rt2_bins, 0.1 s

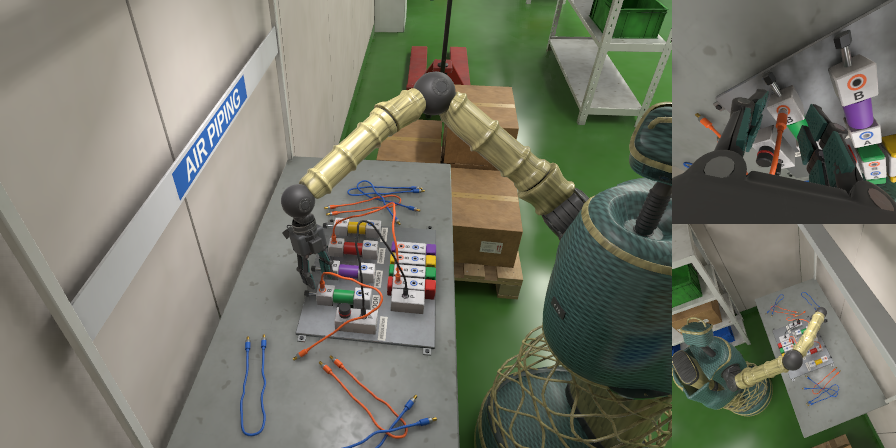R 804 -213 86, -12 24 -96, -90 -45 0, 50. Base. Camera 880 756 1078, -11 -76 -64, -98 17 -4

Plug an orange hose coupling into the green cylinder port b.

0 128 129 131 116 122 128 141 128 128 128
